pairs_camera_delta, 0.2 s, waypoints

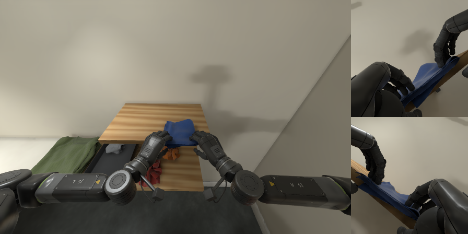R 80 117 497, -37 9 93, -29 -96 -2, 35, tips 15 22 125, 21 73 126, 4 72 126, -13 69 121, -28 69 109. L -34 116 496, 37 9 92, -28 96 1, 34, tips 15 -23 124, 21 -72 126, 4 -72 126, -13 -69 122, -28 -73 109. Base. Head 0 35. Camera 708, 0 -82 -58

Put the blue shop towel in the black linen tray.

R: position x=-1 y=-4 z=+0 rotation rx=-1.0 ry=+0.4 rz=-0.4 grip=-10 thumb thumb_x=+0 thumb_y=+5 thumb_z=+0 index index_x=+0 index_y=-6 index_z=+0 middle middle_x=+0 middle_y=-6 middle_z=+0 ring ring_x=+0 ring_y=-5 ring_z=+0 little little_x=+1 little_y=-5 little_z=+0 | L: position x=+0 y=-3 z=+0 rotation rx=-1.3 ry=-0.5 rz=+0.8 grip=-10 thumb thumb_x=+0 thumb_y=-4 thumb_z=+0 index index_x=+0 index_y=+8 index_z=-1 middle middle_x=+0 middle_y=+6 middle_z=-1 ring ring_x=+0 ring_y=+5 ring_z=+0 little little_x=+0 little_y=+5 little_z=+0 | base forward=+0 left=+0 turn_left=+0.0
